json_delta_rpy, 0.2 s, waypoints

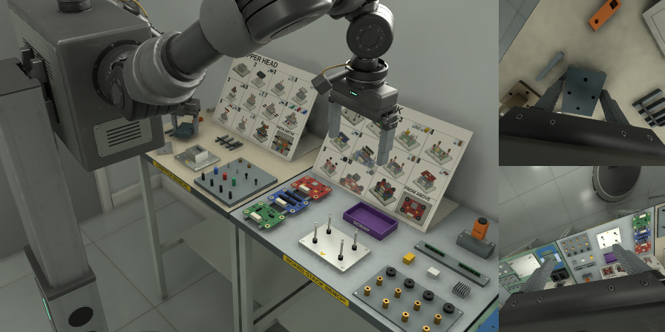R 358 -505 1313, 0 0 -100, 0 100 0, 110. L 489 434 888, 0 1 -100, 64 -76 0, 70. Base. Camera -247 -1032 1774, 48 69 -54, 82 -58 -1

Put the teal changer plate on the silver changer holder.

{"right": {"position": {"x": 0.1, "y": -0.3, "z": -0.1}}, "left": {"position": {"x": 0.0, "y": 0.0, "z": 0.1}, "grip": 0.27}}
